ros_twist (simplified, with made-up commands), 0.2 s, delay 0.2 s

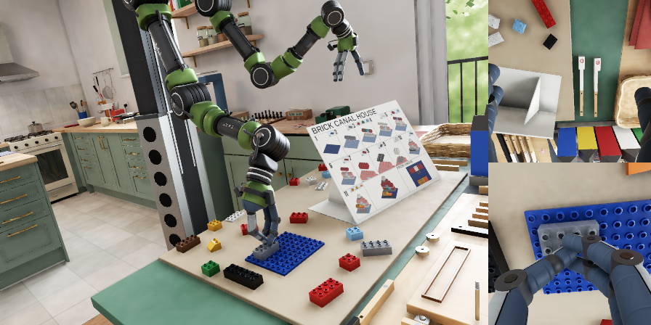R 471 -483 60, 0 2 -100, 36 93 2, 0, tips 0 -1 143, 12 2 145, -12 2 145. L 602 238 379, 0 0 -100, 47 88 0, 126, tips 0 75 145, 12 -74 147, -12 -74 147. Base. Camera 811 -1198 467, -44 86 -25, 90 40 -17

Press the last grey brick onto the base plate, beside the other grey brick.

right_twist: {linear: {x: 0.000, y: 0.000, z: 0.000}, angular: {x: 0.00, y: 0.00, z: 0.00}}
right_gripper: {position: 0.000}
right_thumb: {thumb_x: 0.000, thumb_y: 0.000, thumb_z: 0.000}
right_index: {index_x: 0.000, index_y: -0.008, index_z: -0.002}
right_middle: {middle_x: 0.000, middle_y: 0.000, middle_z: 0.000}
left_twist: {linear: {x: -0.001, y: 0.002, z: 0.000}, angular: {x: 0.00, y: 0.00, z: 0.00}}
left_gripper: {position: 0.126}
left_thumb: {thumb_x: 0.000, thumb_y: 0.000, thumb_z: 0.000}
left_index: {index_x: 0.000, index_y: 0.000, index_z: 0.000}
left_middle: {middle_x: 0.000, middle_y: 0.000, middle_z: 0.000}
cmd_vel: {linear: {x: 0.000, y: 0.000}, angular: {z: 0.00}}
